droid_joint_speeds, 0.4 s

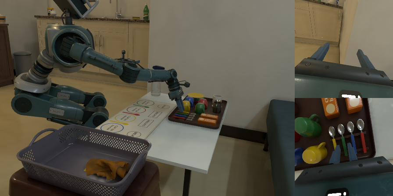R joints 68 25 -79 60 -130 74 74, 643 -235 46, 33 -22 -92, -57 -82 0, 23. L joints 4 59 -21 110 -35 -79 -91, 483 524 198, 63 77 0, 77 -63 -6, 88. Torso joints 14. Base. Camera 145 -1495 543, 21 93 -31, 98 -21 4

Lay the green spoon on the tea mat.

[-0.05, -0.05, -0.02, -0.13, -0.03, -0.10, -0.03, 0.94, 0.00, 0.00, 0.00, 0.00, 0.00, 0.00, 0.00, 0.20, 0.000, 0.000, 0.000, 0.000]
